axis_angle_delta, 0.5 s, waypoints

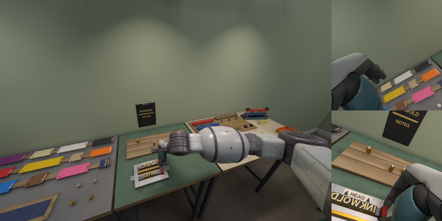R 608 -153 44, -3 20 -98, 98 -17 -6, 9, tips 21 37 153, 23 78 155, 9 54 89. L 561 378 478, 0 0 -100, -100 0 0, 119, tips 22 14 152, 30 -130 154, 6 -130 154. Camera 211 -32 596, 82 -31 -48, -35 -94 0

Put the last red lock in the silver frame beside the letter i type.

right position: 0.0 0.3 -0.2; rotation: -0.89 -0.44 -0.05 10.6; gripper: 0.6; thumb: 0.0 0.2 -0.1; index: 0.0 -0.2 -0.1; middle: 0.0 0.0 0.0
left position: 0.0 0.0 0.0
